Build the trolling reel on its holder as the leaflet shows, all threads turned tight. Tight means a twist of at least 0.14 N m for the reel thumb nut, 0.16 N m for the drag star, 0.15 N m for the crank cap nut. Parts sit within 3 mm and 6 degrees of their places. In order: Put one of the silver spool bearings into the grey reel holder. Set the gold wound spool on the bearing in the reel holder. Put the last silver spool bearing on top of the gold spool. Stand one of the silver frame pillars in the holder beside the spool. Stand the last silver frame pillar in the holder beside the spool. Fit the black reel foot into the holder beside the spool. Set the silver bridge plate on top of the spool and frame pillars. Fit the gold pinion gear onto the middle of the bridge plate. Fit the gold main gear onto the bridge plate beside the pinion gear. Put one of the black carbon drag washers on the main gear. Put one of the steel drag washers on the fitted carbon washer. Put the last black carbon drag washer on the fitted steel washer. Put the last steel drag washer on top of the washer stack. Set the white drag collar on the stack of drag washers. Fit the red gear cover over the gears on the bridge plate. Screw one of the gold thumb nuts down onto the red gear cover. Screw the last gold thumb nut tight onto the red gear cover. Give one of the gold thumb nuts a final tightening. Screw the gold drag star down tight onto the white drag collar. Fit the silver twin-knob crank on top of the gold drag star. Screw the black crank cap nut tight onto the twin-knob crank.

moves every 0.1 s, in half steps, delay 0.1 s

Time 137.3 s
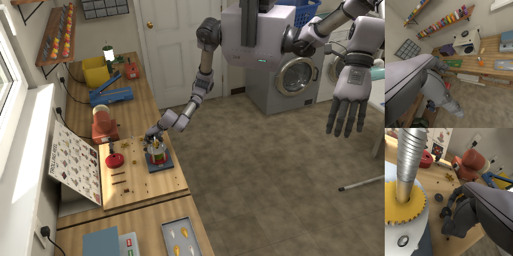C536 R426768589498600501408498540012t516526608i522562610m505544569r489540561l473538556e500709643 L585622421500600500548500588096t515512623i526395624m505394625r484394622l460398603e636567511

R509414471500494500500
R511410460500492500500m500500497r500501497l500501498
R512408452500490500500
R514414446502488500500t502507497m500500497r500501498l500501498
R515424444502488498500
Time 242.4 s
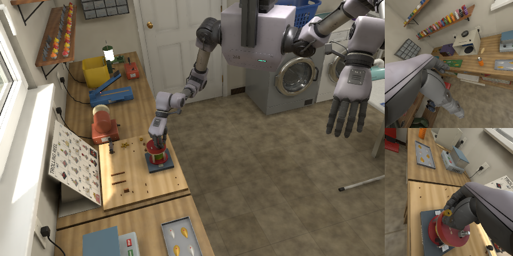C536 R443742554501600499451500413013t514532624i522560626m505560625r488541557l473538553e494708645 L585622421500600500548500588096t515512623i526395624m505394625r484394622l460398603e637567511

R496500502504616502500
R498500502504614502500t503518494m500492497r500501499l500501499
R498500504504614502500t503517495i499489496m500493497r500501499l500501499
R498500504504614502500t503519494i499487496m500492497l500501499
R498500504504616500500t503521493i499486495m500491496
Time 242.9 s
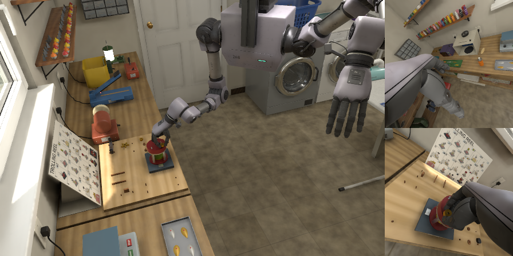C536 R443742554501600499400501501014t515531624i522560626m505560625r488543556l472540551e518713616 L585622421500600500548500588096t515512623i526395624m505394625r484394622l460398603e636567511

R500500504502608500500
R501500506502566502500
R500500504502524500500
hold
hold
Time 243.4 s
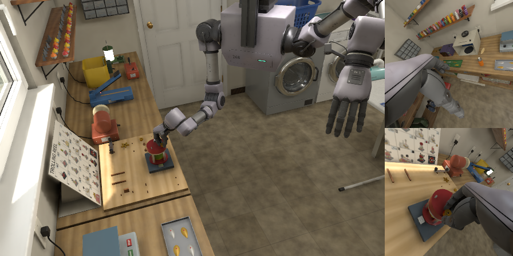C536 R443742554499600500427500568013t515531624i522560626m505560625r488543556l472540551e511711600 L585622421500600500548500588096t515512623i526395624m505394625r484394622l460398603e636567511

hold
R500500502502494500500t502515495i499490496m500494497
R500500502500490500500t500504499i500497499m500498499
R500500502500482498500t500499500i500501500m500501500
R500500502500468498500
